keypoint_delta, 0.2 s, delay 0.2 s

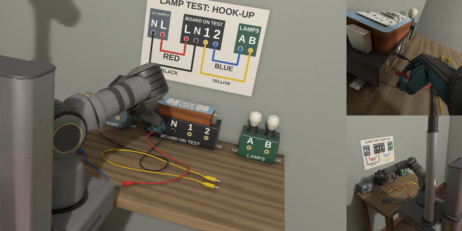R 9 561 1299, 10 90 43, 95 4 -30, 3, tips 15 28 90, 15 47 92, 6 38 52. Base. Camera 596, 5 35 93, 99 -13 0

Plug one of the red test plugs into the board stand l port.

R502500510504501498496501501t501506498i501494497m500500500 B500500500
